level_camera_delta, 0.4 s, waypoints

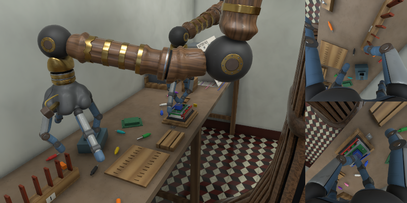R 100 411 989, 0 100 0, -90 0 44, 0, tips 0 -7 178, 117 0 176, 0 5 178, -116 0 176. L -241 356 585, 0 100 1, -76 0 -65, 71, tips 0 45 179, 146 0 158, 0 -45 179, -144 0 160. Base. Camera 513, -2 39 92, 100 5 0

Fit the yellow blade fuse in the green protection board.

R542477559500435500516t500489501i528500483m500513500r473500483 L501499500500500500501t500500500i500500500m500499500r497500497 B500500500
